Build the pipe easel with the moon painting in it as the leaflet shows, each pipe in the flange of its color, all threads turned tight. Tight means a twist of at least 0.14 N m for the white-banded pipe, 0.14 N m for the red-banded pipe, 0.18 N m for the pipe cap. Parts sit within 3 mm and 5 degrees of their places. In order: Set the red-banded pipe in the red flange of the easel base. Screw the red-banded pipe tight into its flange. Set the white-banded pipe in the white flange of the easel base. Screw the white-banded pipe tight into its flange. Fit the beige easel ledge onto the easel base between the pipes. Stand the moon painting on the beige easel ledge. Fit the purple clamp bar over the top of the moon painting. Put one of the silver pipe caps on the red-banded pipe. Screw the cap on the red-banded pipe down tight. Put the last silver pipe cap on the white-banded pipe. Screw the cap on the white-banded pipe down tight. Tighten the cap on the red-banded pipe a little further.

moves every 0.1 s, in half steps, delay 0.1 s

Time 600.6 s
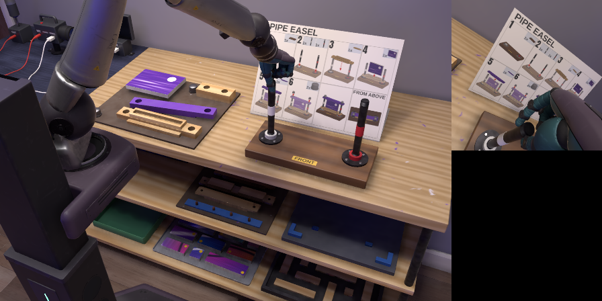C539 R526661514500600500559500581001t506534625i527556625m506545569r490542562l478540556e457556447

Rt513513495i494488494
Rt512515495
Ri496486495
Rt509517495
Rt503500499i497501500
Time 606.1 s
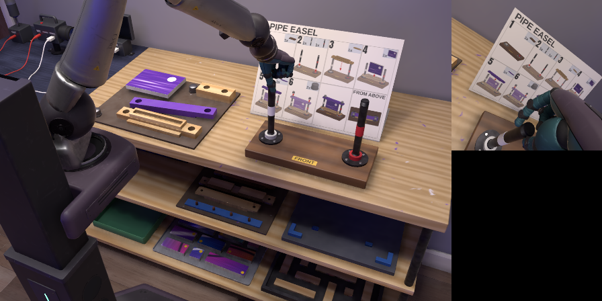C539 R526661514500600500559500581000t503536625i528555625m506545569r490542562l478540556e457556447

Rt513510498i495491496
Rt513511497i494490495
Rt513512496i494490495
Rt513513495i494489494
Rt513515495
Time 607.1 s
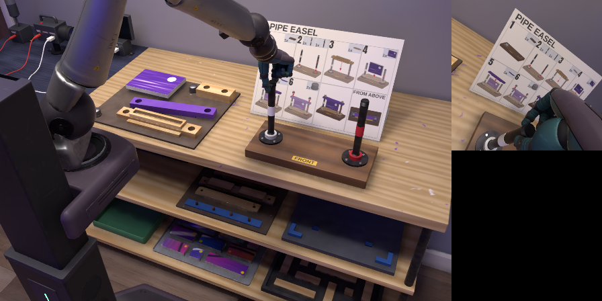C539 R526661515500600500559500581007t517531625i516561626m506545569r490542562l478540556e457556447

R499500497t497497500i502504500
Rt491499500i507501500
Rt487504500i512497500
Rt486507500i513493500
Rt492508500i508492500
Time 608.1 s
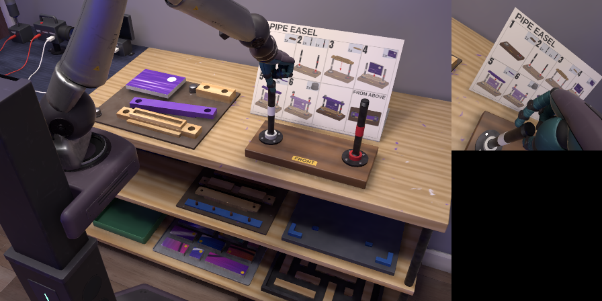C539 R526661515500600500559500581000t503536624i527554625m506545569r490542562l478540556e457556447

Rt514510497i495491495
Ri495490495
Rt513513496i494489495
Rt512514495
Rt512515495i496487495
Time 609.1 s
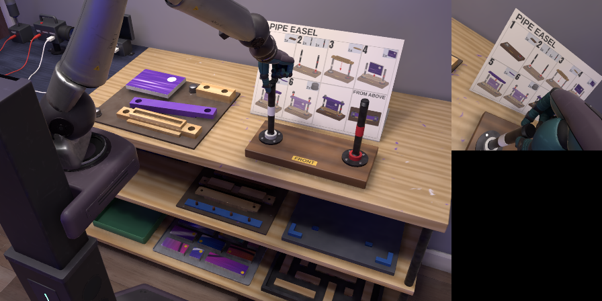C539 R526661515500600500559500581007t514530625i516561626m506545569r490542562l478540556e458556447

Rt495498500i504503500
Rt489501500i510499500
Rt486506500i513495500
Rt489508499i510492499
Rt497510499i503491499
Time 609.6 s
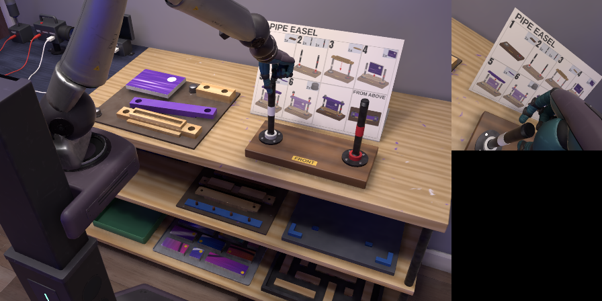C539 R526661515500600500559500581011t506528625i525564626m506545569r490542562l478540556e457556447

Rt507512498i496488497
Rt512514498i493486496
Rt513509499i494490497
Rt513509499
Rt513510498
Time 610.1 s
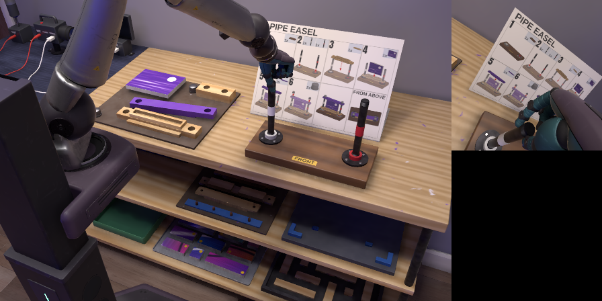C539 R526661515500600500559500581000t503536624i527555625m506545569r490542562l478540556e457556447

Rt514510497i495491495
Rt515511497i494490495
Rt516512496i494490495
Rt516513496i495489495
Ri496488495
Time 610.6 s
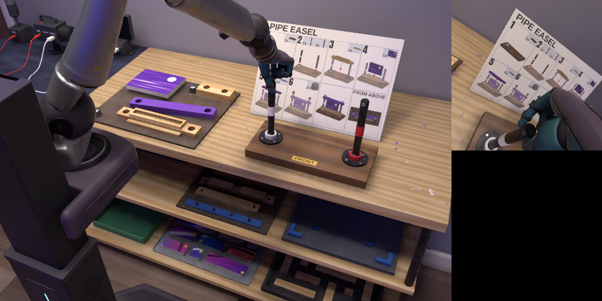C539 R526661515500600500559500581003t504533624i521557625m506545569r490542562l478540556e458556447

hold
Rt513514497i499489496
Rt513506499i499496498
Rt512497500i497505500
Rt512495501i497507500
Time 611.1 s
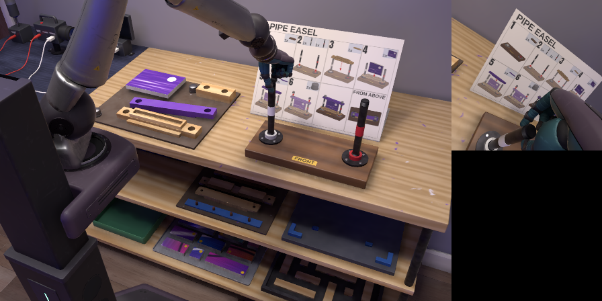C539 R526661515500600500558500581007t507531624i518560625m506545569r490542562l478540556e458556447

hold
Rt501498500i500503500
Ri501501500
Rt499499500
R499500497t500500501i499500500m500500501
Rt499500500i499501500m500499504r500500502l500500501
Rl501499503
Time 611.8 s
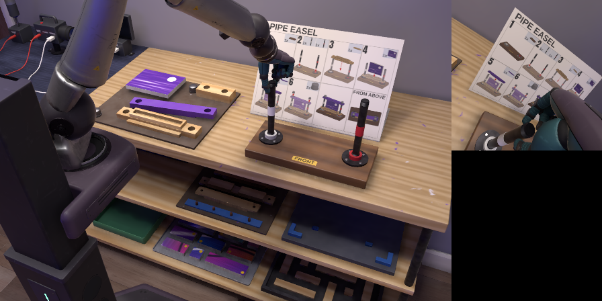C539 R526661515500600500559500581014t515526625i516566625m507545569r490542562l478540556e457556447

R498496499m500499504
R498480499r500500502
R498462499r500499501
R499446497r500499501
R499440497r500499501
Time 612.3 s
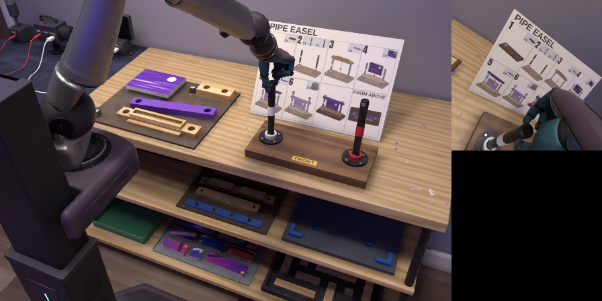C539 R526659515500600500559500581013t515527624i515567625m507544574r490542565l479539559e456556447

R499452497
Rr500499501
hold
hold
hold
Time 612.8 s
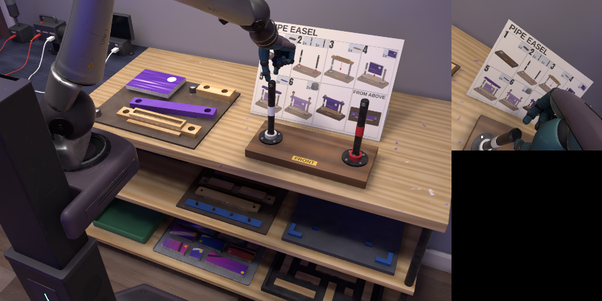C539 R526651515500600500559500581013t515527624i515567625m507544574r490540566l479539559e452553447

hold
Rt500497501i500505501m499500503
Rt500486502i501513502m499504520
Rt500474501i504528501m497525542
Rt501469499i505526500m497552545
Rt501477498i506522498m500552529
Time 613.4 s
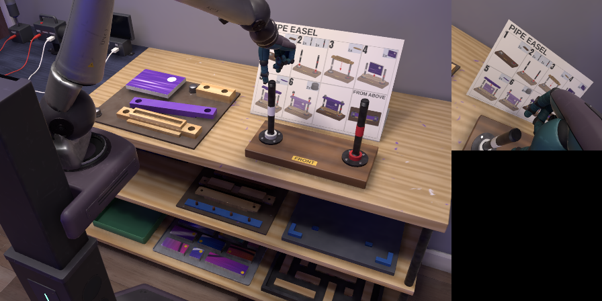C539 R526651515500600500559500581047t515509626i517587628m504555607r490540566l479539559e452553447

Rt500484497i505513497m503535509
Rm503519501
hold
Ri501503499
R497502497t500506501i501494500m500492499
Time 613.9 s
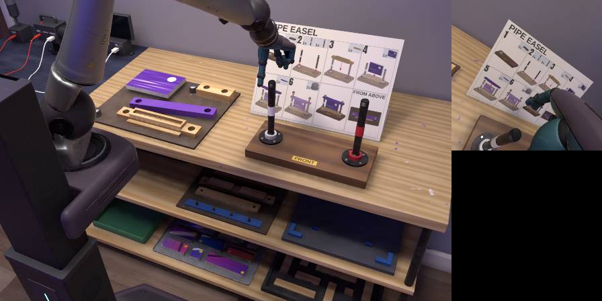C539 R526651515500600500559500581096t515488623i523603625m506606626r490540566l479539559e452553447

R497518497t500512501i501489500m500488499
R497538497t500515501i500488500m500489500
R499552497t500513500i500489499m500487500
R499554497t500512500i500488500m500487500
R498540499500502500500t500513500i500487500m500488500
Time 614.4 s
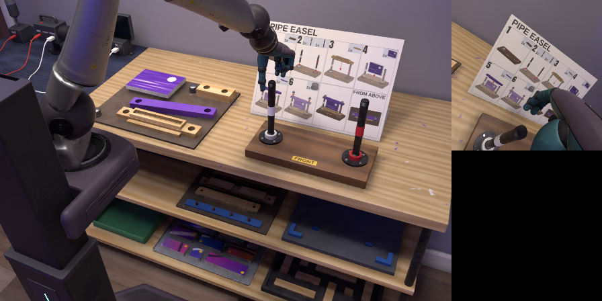C539 R526657514500600500559500581069t515504624i524588625m506590625r490540566l479539559e454554446

Rt500513500i500487500m500488500
Rt500511500i500488500m500488500
Rt500509500i500495500m500490500
Rt500502500i500496500m500495500
R499498497t500502500m500498500
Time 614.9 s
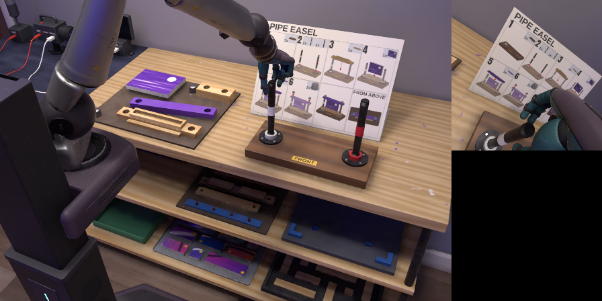C539 R526661515500600500560500580036t515521624i524572625m506571625r490540566l479539559e457556447

Ri500499500
Rt501510498i499495499m500495499r500500498l500500499
Rt500505500i500496500m500495500r499500500l500500501
Rt500504500r500500501
Rt499501501i500498501m500496501r500500501l500500501
Rt500503500i500496500m500496500
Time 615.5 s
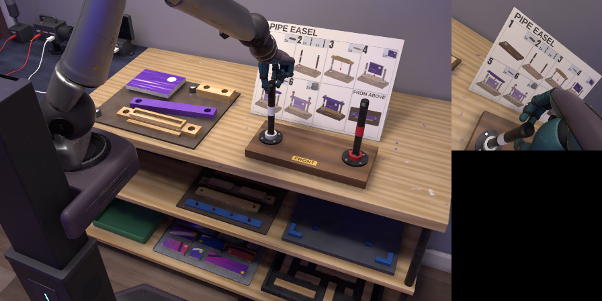C539 R526661514500600500560500580024t515527624i524567625m506566625r490540566l479539560e457556447

Rt500504500i500496500m500495500
Rt500504500i500495500m500495500
Rt500504500i500496500m500495500
Rt500499500i500495500m500501500
Rt500503500i500499500m500498499
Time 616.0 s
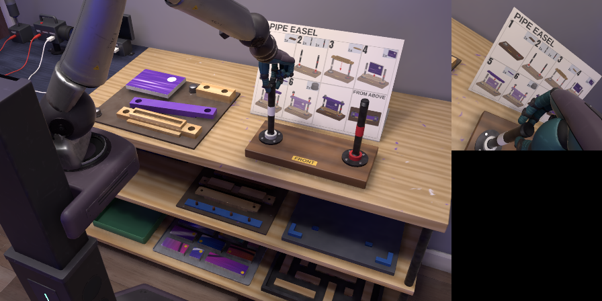C539 R526661514500600500560500580016t515530625i524562626m506561626r490540566l478539560e457556447

Rt501515496i499494498m500492497r500500498l500500498
Rt502524492i498490496m500487495r500500497l501500497
Rt502522492r500500497
Rt502522492i498489496m499487494r500500497l501501497
Rr500500497
Rr500500497l501500498
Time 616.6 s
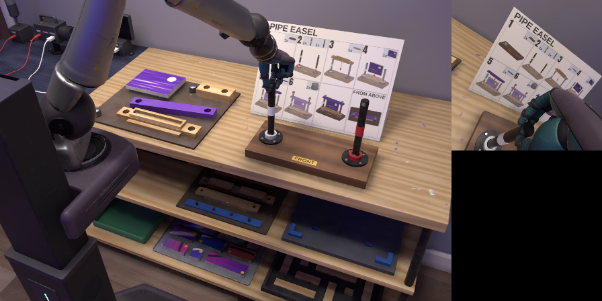C539 R526661514500600500560500580013t516532624i524560625m507560626r490540563l479539557e457556447

Rr500500497l500500498
hold
Rr500501497l500500498
hold
R498498499500504500500l500501498
R498500499500516500500
R498500499500528500500r499501499
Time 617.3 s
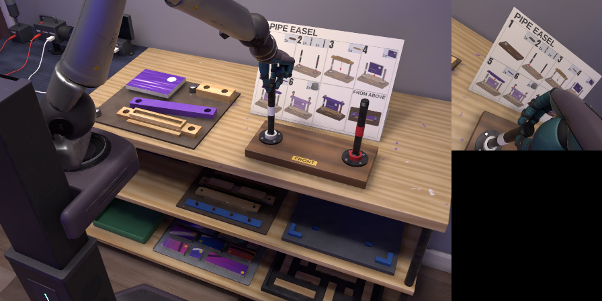C539 R526661514500600500560500580013t516532624i524560625m506560626r490541558l479540553e457556447

R498500499500538500500
R499500497500542500500t503523491r500501499l500501499
R499498497500544500500t504526490i498489496m499485494r500501499
R499498497498544499500t506529488i498488495m499484492
R499498496498546499500t508530487i498487495m499482492r500501499
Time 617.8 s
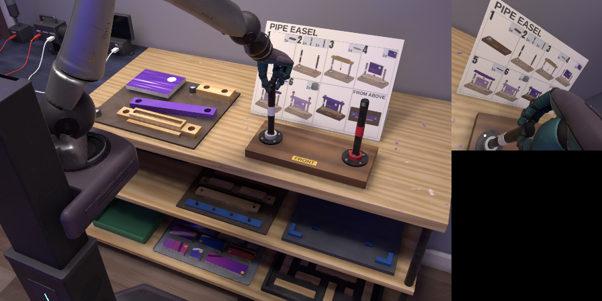C539 R526661515499600500577500564012t512532624i524558625m506561626r490542556l478542551e450553457

R499498497498546499500t509530487
R499498497501546498500m500482491
R499498497501540498500i496488495
R499496496501528498500t512529487m499481490
hold
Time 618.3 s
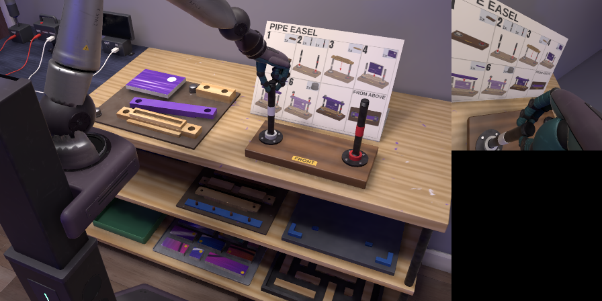C539 R526661515500600500592500538011t510534623i525557625m509562626r490543556l478542551e440553473

R499498497t513529487i496487495
hold
Rt515530487m495480490
Rt514527489i497488495
Rt507513497i498494498m497491497
Rt500499500i500501500m501500500
Rt500498500i500503500m501503500
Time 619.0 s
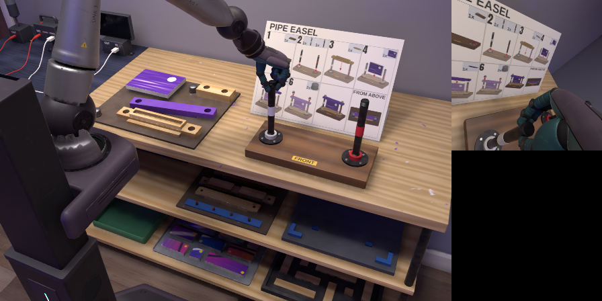C539 R526661514500600500595500533012t510533624i525558625m509561626r490543556l478542551e438554476

Rt500496500i500505500m502504500
Rt503490500i500510500m500510499r500498502l500499501
Rt504491500i500511500m499509498r500498506l501498505
Rt504495500i499506500m497505499r500499505l500499504
Rt503499500m497500500r500499503l501498504
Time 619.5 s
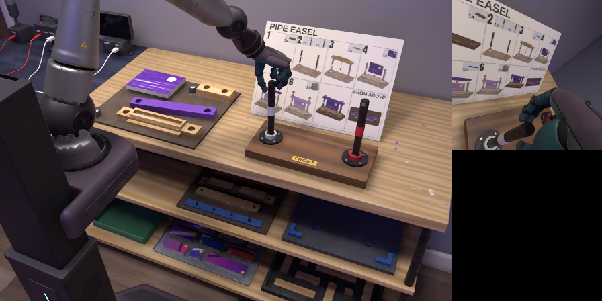C539 R526661514500600500595500532031t512524624i525569625m510571625r490541558l478541552e438554476

Ri499499500m497498500r500500505l500499504
Rl501499504
hold
Rr500500502
Rl500500501
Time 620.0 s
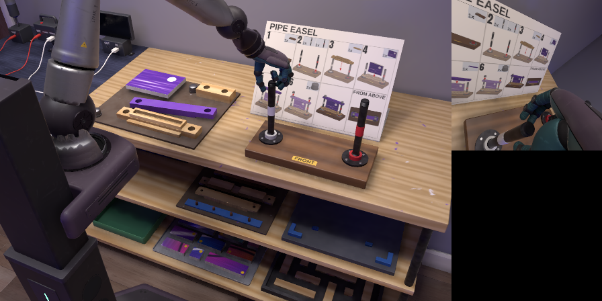C539 R526661514500600500595500532032t515523624i524570625m506571625r490540566l479539559e438554476

hold
R499498497500494500500
R499500497499474502500e528494459
R499500497499452502500
R501498498500436500500e565496401
R501496498501430498500
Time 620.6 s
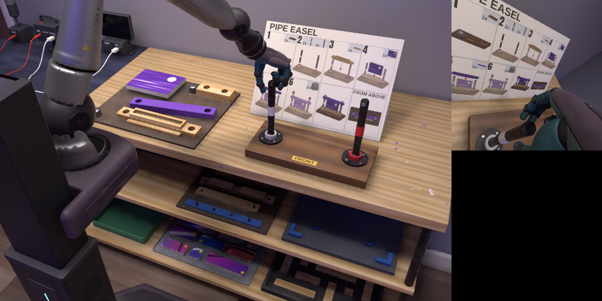C539 R526662514499600499589501546032t515523624i524570625m506571625r490540566l479539560e441553471

R501494498503426499500
R500494500503432499500
R501492498504452499500
R500494500
R498496499502490501500
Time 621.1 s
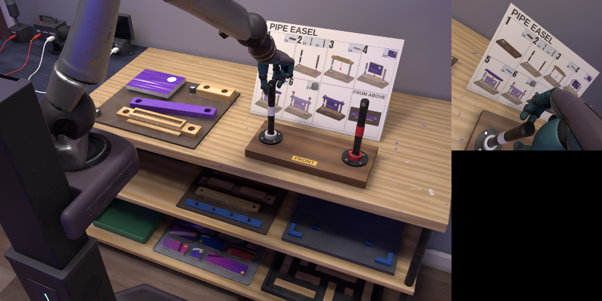C539 R526661514500600499561500579032t515523624i524570625m506571625r490540566l479539560e454555452

hold
hold
Rt500501500i500498500m500498500
Rt500504500i500496500m500496500
Ri500496500m500496500
Ri500496500m500496500
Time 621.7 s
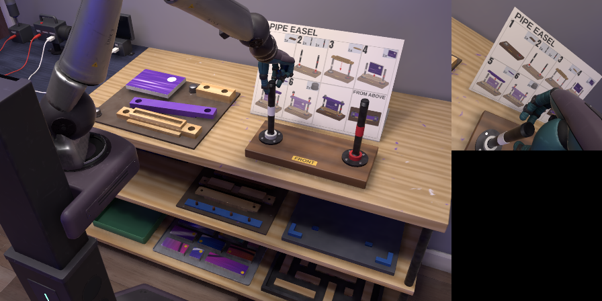C539 R526661514500600500559500580029t515524624i524569625m506569625r490540566l479539560e455555450

Rt500503500i500496500m500496500
Ri500496500m500496500
Rt500503500i500496500m500496500
Rt500503500i500496500m500496500
Rt500503500i500495500m500498500
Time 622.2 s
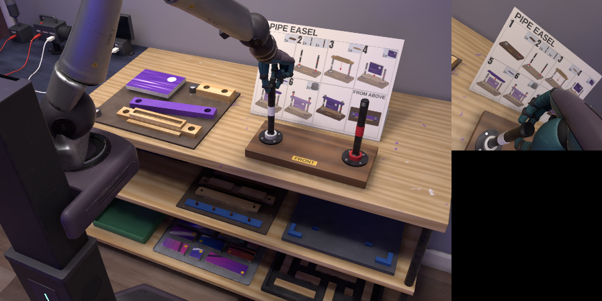C539 R526661514500600500559500580019t515529624i524562625m506563625r490540566l479539560e455555450

Rt500503500i499500500m500501500
Rt501506499i499497499m500496499l500500499
Rt502517495i498491497m500491496r500500497l500500498
Rt502520493i498489496m499488495l501500497
Rt502520493i498488496m499488495r500500497
Rr500500497l501501497
Rr500500497
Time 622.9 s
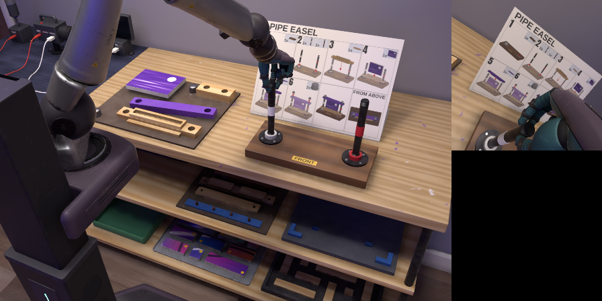C539 R526661514500600500559500580013t515532624i523560625m506561625r490540563l479539557e455555450

Rt502520493r500500497l500500498
Rr500500497l500500498
hold
R499498497500504500500r500501497l500501498
R499498497500516500500
R499498497500530500500
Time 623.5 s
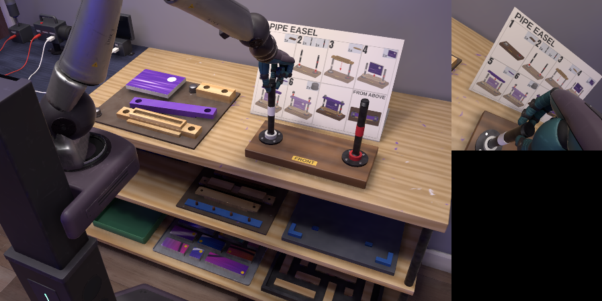C539 R526661514499600500560500580013t515532624i523560625m505560625r491540558l479540553e455555451

R499498497500538500500r499501499l500501499
R499498497501542498500t502521492
R499498497501544498500t504524491i498488496m500487495r499501499l500501499
R499498497500544500500t505527489i498487495m500486493r500501499
R499498496500546500500t507528488i498486494m500484492
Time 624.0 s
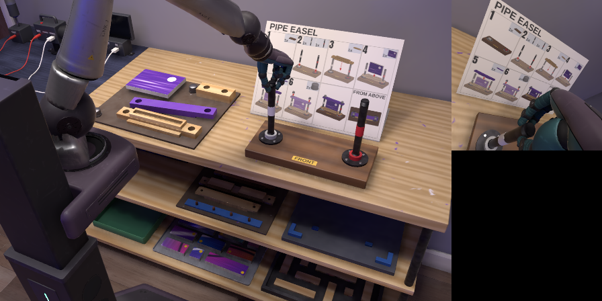C539 R526661515499600500577500564012t512532624i523558625m506561625r490542557l478541552e449553459

R499498496498546499500t508528488r500501499
R499498496498546499500t509528488i497488495m498483492
R499498496498540499500t510528488
R501496496500528500500t512527488m498482491
hold
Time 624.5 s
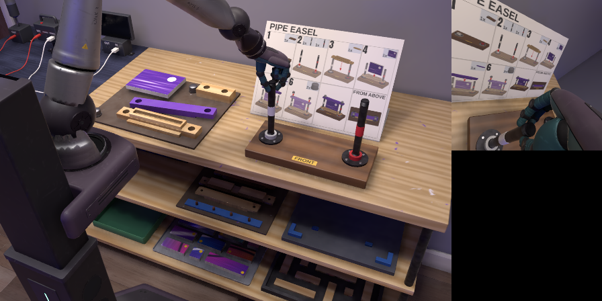C539 R526661515499600500592501538010t508534623i525557625m506562626r490543556l478542551e439553475

R502496494t514526489m499481491
Rt515527489
hold
Rt514525490m500485493
Rt506512497i498494498m501494498
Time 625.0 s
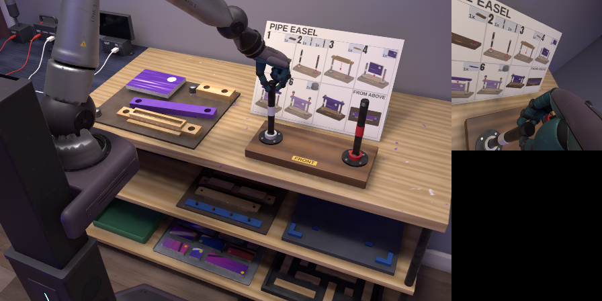C539 R526661515499600500595500533010t509534623i525558625m504560625r490543556l478542551e437554478

Rt499499500i500499500m501502500
Rt499497500i500502500m500504500
Rt499496500i500504500m500506500
Rt502491500i499510499m500510500r500499502l500499501
Rt504492500i499511499m501507500r500498506l500499503
Rt505495501i499508500r500499505l501497504
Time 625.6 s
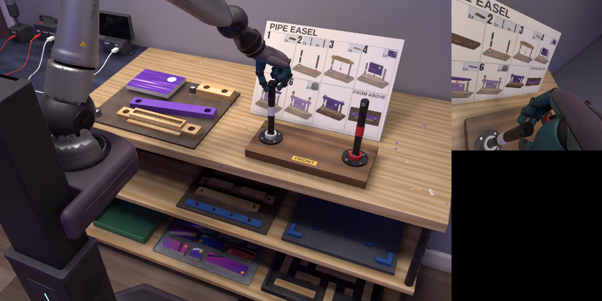C539 R526661514499600500595501532021t509529623i525564625m505567625r490543556l478542551e437554478

Ri499502501m501500500r500499503l501498505
Rt502500501r500498503l500500503
Rt502500500r500498503l500500503
Rr500499503l500500503
Rt501500500r500500502l501500502
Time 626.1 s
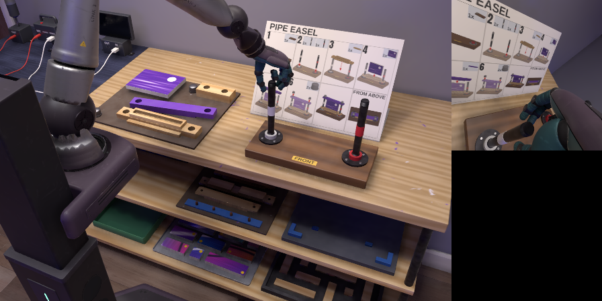C539 R526661514499600500595501532032t514523624i524570626m506570625r490539563l478539557e437554478

Rl501500502
Rr500501501
R499492497t500492500i500508500m500509500r500501501
R499474497t500488500i500512500m500512500
R491450501
R467430510500492500500
R437428520499484502500t500498500
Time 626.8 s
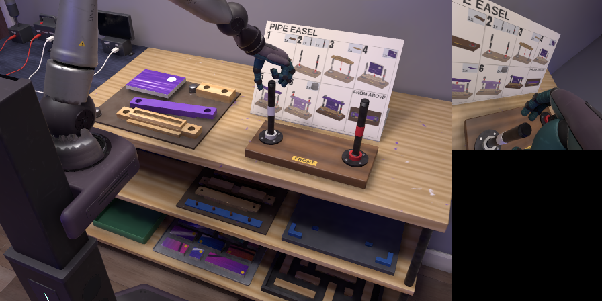C539 R526658514499600500595501532052t515514624i524580626m506581625r490540566l479539560e435553477

R406452531497476503500
R385486537496470505500
R377518543496468507500
R375542542496468507500
R378556541496470507500
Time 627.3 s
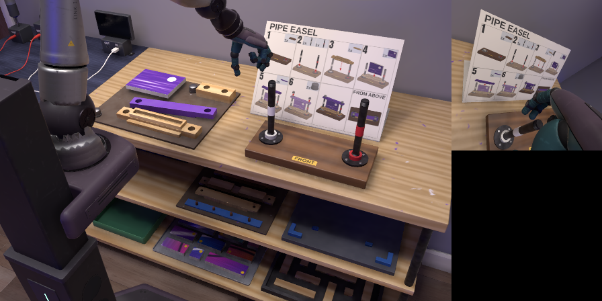C539 R509651521498600498589503546055t515511624i524582626m506582625r490540566l479539560e424548469

R380566539494470504500
R383568538494470504500
R382570540496468505500
R383570538496470505500
R383570538496470505500
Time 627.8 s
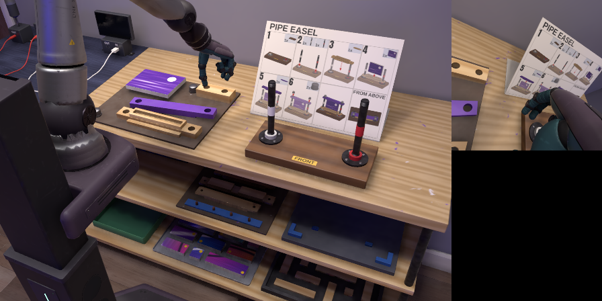C539 R485663529495600493577508564055t515511624i524582626m506582625r490540566l479539560e420548470

R383570538496470505500
R383572538496470505500
R382570540496470505500
R383572538494470504500
R383570538494470504500
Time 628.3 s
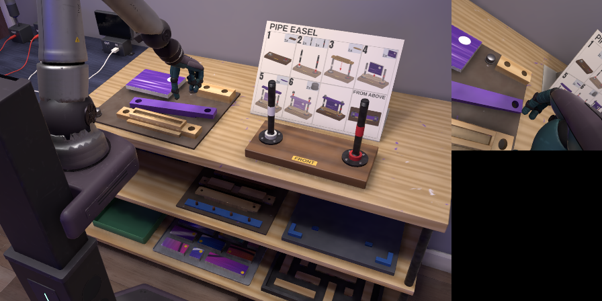C539 R462677537494599489562512578055t515511624i524582626m506582625r490540566l479539560e419551478

R388568535496470505500
R404556530496474505500
R428542523499480504500
R456524513
hold
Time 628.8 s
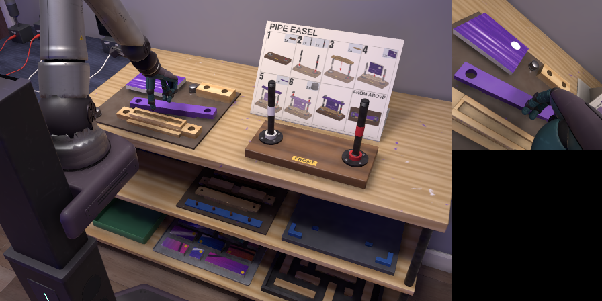C539 R441690544493599485545517587055t515511624i524582626m506582625r490540566l479539560e416556490

hold
R499500497499500502500
hold
hold
R501512498
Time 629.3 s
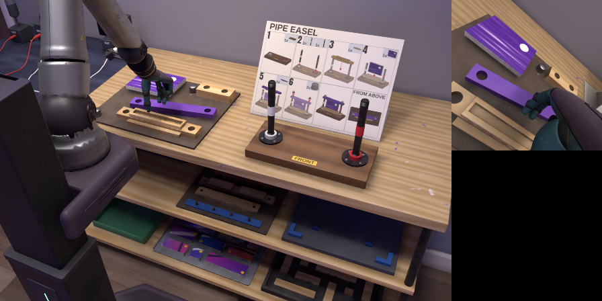C539 R438692545493598484543517588055t515511624i524582626m506582625r490540566l479539560e415557491

R501526498
R503548499
R503562499
R503562499
R501552498
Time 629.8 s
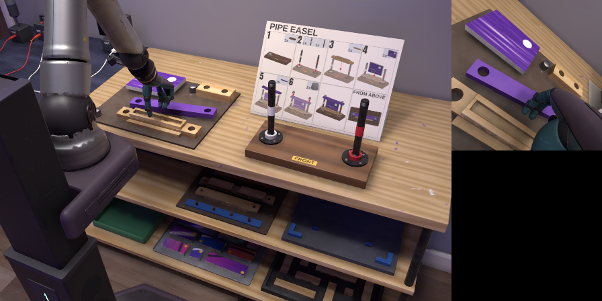C539 R438698545493598484543518588055t515511624i524582626m506582625r490540566l479539560e417561497

R501532496502500501500
R501516496
hold
hold
hold
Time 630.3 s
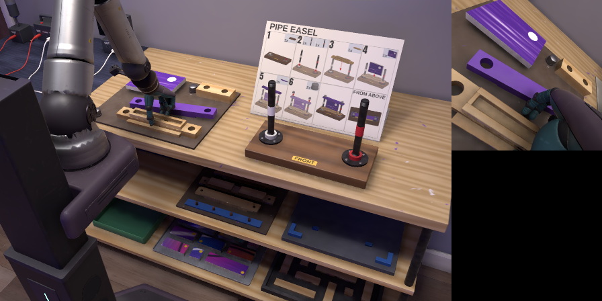C539 R438705545492598484543517588055t515511624i524582626m506582625r490540566l479539560e420566502

hold
hold
hold
R503500497
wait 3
Rt500507500i500494500m500494500
Rt500513500i500488500m500488500
Ri500488500m500488500
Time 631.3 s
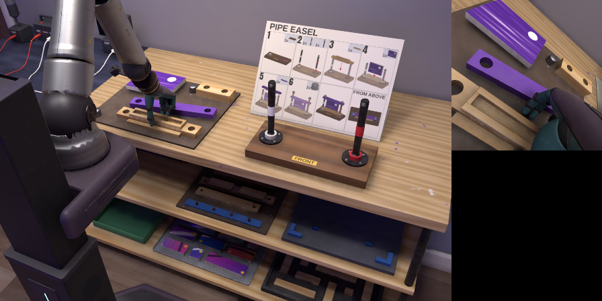C539 R439705545492599485543517588053t515513624i524581626m506581625r490540566l479539560e420566502

Rt500511500m500489500
R501498498t500504499i500497499m500498499l500500499
Rt501516496i499492498m500494497r500500498l500500498
Rt502526492i498487496m500489495r500500497l500500497
Rt503529491i498486496m500487495l501500497
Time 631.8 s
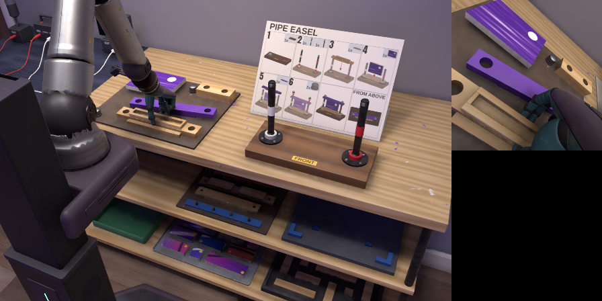C539 R439705545492599484543517588038t515520624i524573626m506573625r490540565l479539559e420566502

Rt503529492i498484496m499485495r500500497
Rr500500497l501501497
hold
Rr500500497l500500498
Rr500501497l500500498
